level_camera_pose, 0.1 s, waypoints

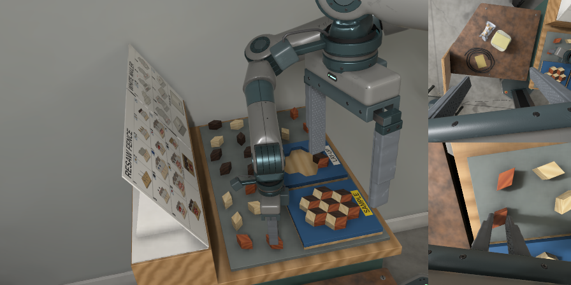R 46 904 864, 0 100 0, 13 0 99, 26. L 134 406 502, 0 100 0, -39 0 92, 128. Base. Camera 955, -7 56 83, 99 13 0
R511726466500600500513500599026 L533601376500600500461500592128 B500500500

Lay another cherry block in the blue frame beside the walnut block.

R512721466500600500513500599014 L533602376 B500499500
